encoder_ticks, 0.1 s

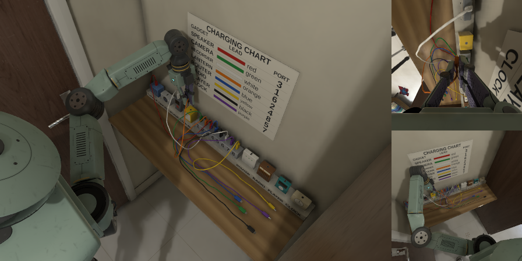R joints -64 109 74 78 64 104 -108, 740 164 177, 2 -18 -98, 100 -6 3, 9. Torso joints 610. Base. Camera 232 -410 960, 43 44 -79, 73 -69 1
1320,3288,2893,2933,2775,3229,817,9,610,0,0,2048

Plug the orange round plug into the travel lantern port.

1321,3232,2900,2880,2770,3181,819,5,610,0,0,2048
